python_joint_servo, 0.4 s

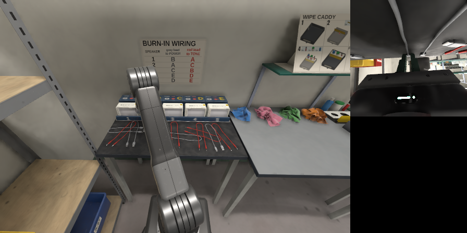R joints -26 56 74 13 101 13, 421 158 15, -78 -13 -61, 17 -99 0, 11. Torso joints 368. Base. Head 3 38. Camera -82 6 623, 79 4 -62, 5 -100 0
arm.servo_j([-0.450, 0.969, 1.296, 0.226, 1.762, 0.219])
arm.gripper.move(0.011)
torso.move(0.368)
base.move(0.000, 0.000, 0.000)
head.move(0.052, 0.662)

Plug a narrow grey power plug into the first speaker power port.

arm.servo_j([-0.470, 0.891, 1.311, 0.235, 1.770, 0.258])
arm.gripper.move(0.000)
base.move(0.000, 0.000, -0.001)
